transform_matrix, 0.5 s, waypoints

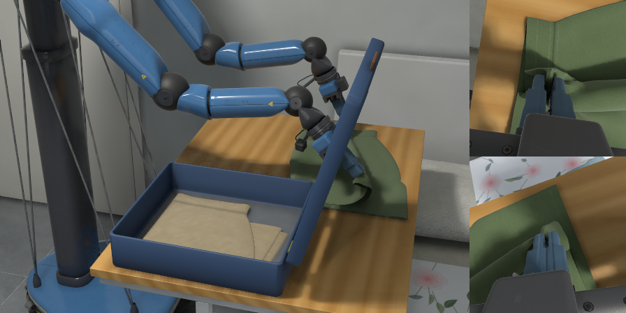R 800 -189 94, 71 -13 -69, -18 -98 0, 4. L 722 203 63, 47 -1 -88, -1 -100 0, 10. Base. Camera 915 -1672 886, -25 85 -46, 96 27 -1
right matrix: 0.681 -0.181 0.710 0.800 -0.125 -0.984 -0.130 -0.189 0.721 -0.001 -0.693 0.094; gripper: 0.004
left matrix: 0.882 -0.012 0.470 0.722 -0.010 -1.000 -0.005 0.203 0.471 0.000 -0.882 0.063; gripper: 0.010
base: 0.000 0.000 0.000

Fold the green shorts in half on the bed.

right matrix: 0.680 -0.183 0.710 0.800 -0.126 -0.983 -0.133 -0.189 0.722 0.001 -0.692 0.094; gripper: 0.005
left matrix: 0.882 -0.012 0.470 0.722 -0.012 -1.000 -0.003 0.204 0.470 -0.003 -0.882 0.064; gripper: 0.006
